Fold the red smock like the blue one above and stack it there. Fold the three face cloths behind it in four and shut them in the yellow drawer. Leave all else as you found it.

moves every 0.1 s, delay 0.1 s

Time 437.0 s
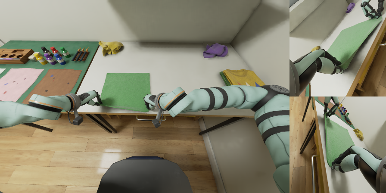C558 R505606301500600500437500577000t513533605i518540605m504541606e595564286 L444604306510599510461513409000t512466606i519457606m503458606e368540246 E500541

Rm500498499
Rt501512496i499492497m500495498
Rt502519492i498487494m501493496
Rt503523489i497484492m501491495
Rt504521490
Rt504519491
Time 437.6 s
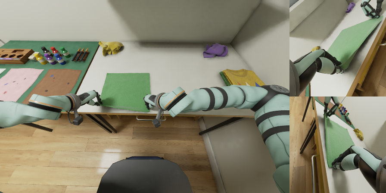C558 R505607301500600500437500577000t511539604i518538604m504539606e595564286 L444604306510599510461513409000t512466606i519457606m503458606e368540246 E500541

hold
hold
hold
hold
hold
R501501499
hold
R501500499
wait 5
R501495502 L500493501
R500489505 L500487503
R499484507 L500483504
R499481509 L500481506
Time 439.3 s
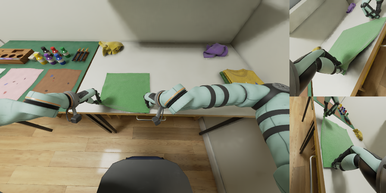C558 R505604303500600500437500577000t511539604i518538604m504539605e594563287 L443600307510599510461513409000t512466606i519457606m503458606e368538246 E500541

R499479511 L500481508
R499479512 L500482510499500500500
R499481514t501498501i500503501m500503500 L500483513497501502500
R499483516499501500500 L500484515496502503500
R500484518 L500485516496501503500
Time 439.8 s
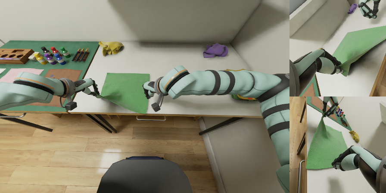C558 R504593311500600499437501578000t511538604i519542605m504541606e593554290 L443590314507600506459508409000t512466606i519457606m503458606e369535249 E500541

R500484519499501501500t501501499m499500499 L501485517496501503500
R499485519499501501500t501500499m499500500 L501485518496502503500
R499485519499501500500 L500486518496502503500
R500486519499502500500t501500499 L500487517497501503500
R500487519499502500500t501501499i500498499 L501489517497501503500
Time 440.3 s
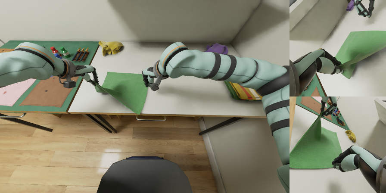C558 R503586321500600497438503579000t511538604i519542606m503542605e591550291 L443584323503600498457499410000t512466606i519457606m503458606e372536256 E500541

R499490519498501500500t501502499 L501493519496502502500
R499493520498501500500 L500497520496502501500
R500497522497502500500 L499500520496501500500
R500500522496502500500 L499502520496501500500e511504517
R500502522496502500500 L500504520496501500500
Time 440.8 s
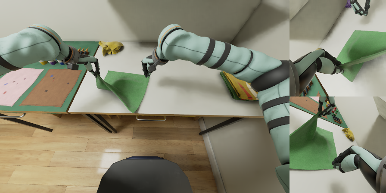C558 R503583333500600491441507580000t511538603i519542605m503542606e587547293 L442583334500599489454491412000t512466606i519457606m503458606e377538265 E500541

R499504522496502500500i500499500 L500504520496501500500
R499505522496501500500t500501500 L500505520496501500500
R500505522496501500500 L500505520496502500500
R500507521496502500500t500501499 L499507518496501500500
R500509520496502500500 L499510517497500500500
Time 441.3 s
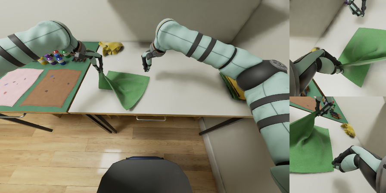C558 R502586346500598481443515581000t511538603i519542606m503542606e579549295 L442587345500598480452483414000t512466606i519457606m503458606e384542275 E500541

R500512518496502500500 L500512515497500500500
R500514516496502500500 L500514514496500500500
R500516516496502499500 L500515514496500501500
R500516515496502499500 L500515513496500501500
R500515514496502500500t500501500 L500514512496500500500
